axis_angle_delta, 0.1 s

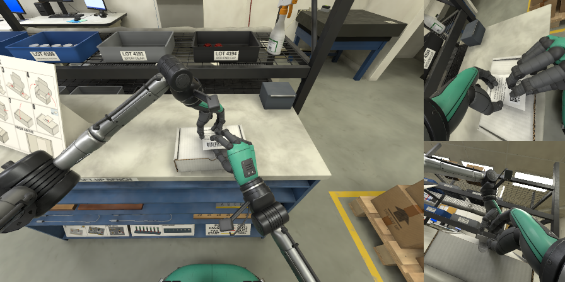R 429 -12 298, 79 52 -31, 35 2 94, 23, tips 15 25 124, 23 63 126, 6 63 125, -10 41 65, -22 40 59. L 492 9 282, -9 11 -99, -66 74 14, 38, tips 15 -20 124, 23 -73 125, 6 -73 125, -10 -40 66, -21 -40 59. Base. Head 0 42. Camera 123 0 643, 68 0 -74, 0 -100 0

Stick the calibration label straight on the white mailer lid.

right position: -0.8 0.0 0.0; rotation: 0.57 0.81 -0.15 0.1; gripper: 2.5; thumb: 0.2 -0.3 0.0; index: 0.0 0.0 0.1; middle: 0.0 0.0 -0.1; ring: 0.0 0.0 0.0; little: 0.0 0.0 0.0
left position: 0.0 0.1 -0.8; rotation: 0.58 0.81 0.09 1.2; gripper: 4.4; thumb: 0.0 0.0 0.0; index: 0.1 -0.8 0.1; middle: 0.0 -0.5 0.2; ring: 0.0 0.0 0.0; little: 0.0 0.0 0.0
base: 0.0 0.0 0.0
head: 0.1 0.0
